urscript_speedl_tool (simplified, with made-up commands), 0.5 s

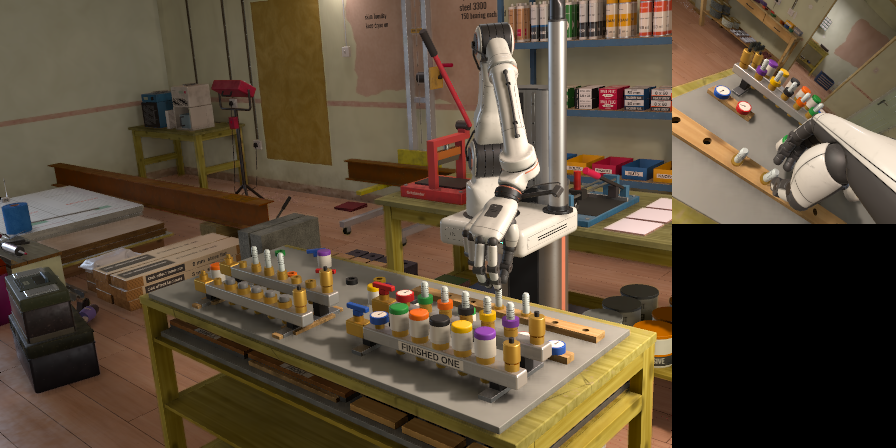R 339 638 1689, 0 100 1, -71 1 -70, 20, tips 21 46 176, 34 87 178, 9 88 178, -14 57 94, -31 55 84. Base. Camera 742, -2 27 96, 100 8 0

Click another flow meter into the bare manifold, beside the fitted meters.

speedl(in_tool([0.001, 0.000, 0.046, 0.00, 0.00, 0.00]), a=5)
rq_move(223)
set_thumb([0.000, 0.003, 0.000])
set_index([0.000, -0.008, 0.000])
set_middle([0.000, -0.005, -0.002])
set_ring([0.000, 0.000, 0.000])
set_little([0.000, 0.000, 0.000])
set_base([0.000, 0.000, 0.000])
